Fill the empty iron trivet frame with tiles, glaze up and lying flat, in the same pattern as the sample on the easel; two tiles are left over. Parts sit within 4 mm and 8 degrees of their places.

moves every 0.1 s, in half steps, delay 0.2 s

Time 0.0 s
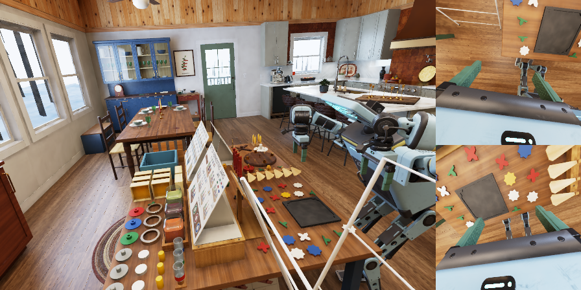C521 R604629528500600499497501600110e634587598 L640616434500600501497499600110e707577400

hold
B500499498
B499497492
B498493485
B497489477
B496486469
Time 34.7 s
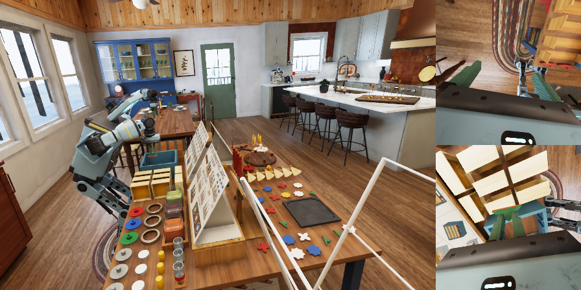C521 R391636586500600500400500494016e326601546 L347616776500600499507499400110e279577807

B501521548
B500523554
B500526561
B501528565
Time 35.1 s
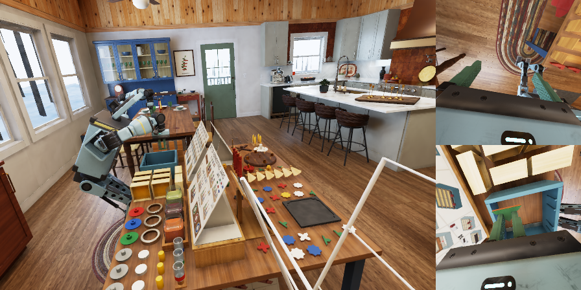C521 R402636612500600500402500481016e341601563 L332616794500600499520499402110e263577816

B501530570
B500531574
B500533577
B500534579
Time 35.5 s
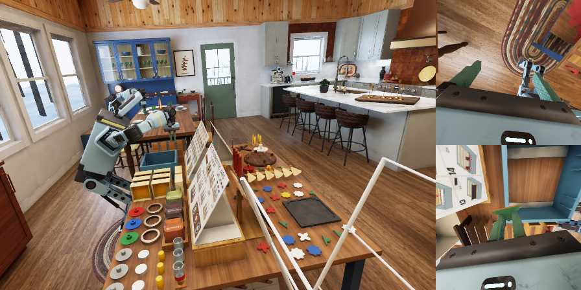C521 R411636654500600500408500461016e361601592 L306616819500600499540499408110e235577825

B500535582
B500535582
B501535582
B501535581
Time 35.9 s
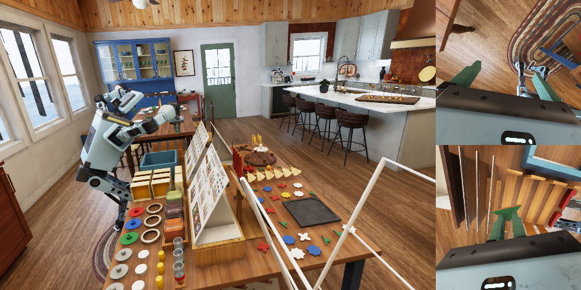C521 R410636706500600500420500440016e377601633 L268616840501600499561499421110e198577829

B500534581
B500533579
B500532576
B500531572
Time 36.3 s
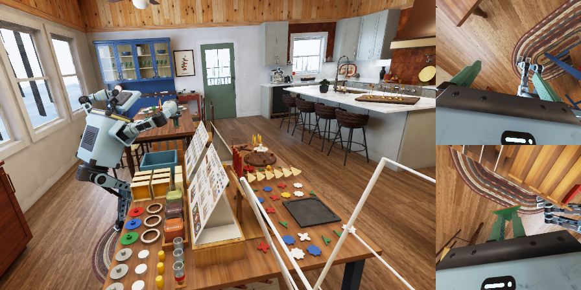C521 R397636757500600500437500422016e382601678 L226616852501600499578499438110e161577824

B501529568
B501527563
B501525558
B501522552
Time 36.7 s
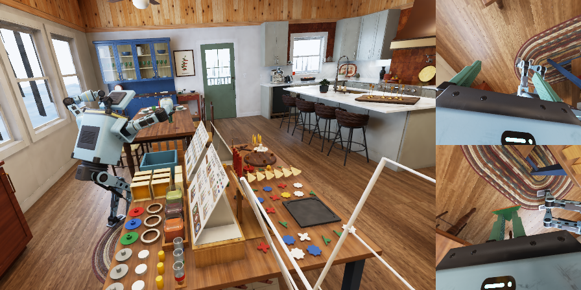C521 R375636797500600500455500411016e378601718 L188616853501600500590499456110e129577811

B501519545
B500516538
B500513531
B501510524
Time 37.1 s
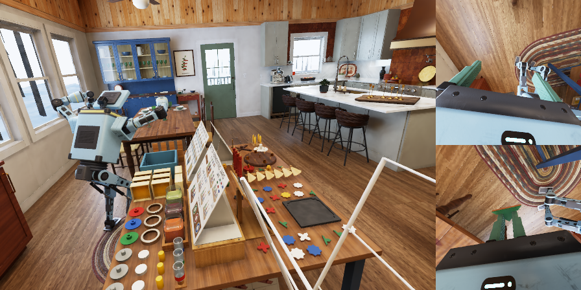C521 R354636822500600500469500405016e369601746 L161616849501600500596499470110e109577798

B501507516
B500504508
B501501502
B503498499
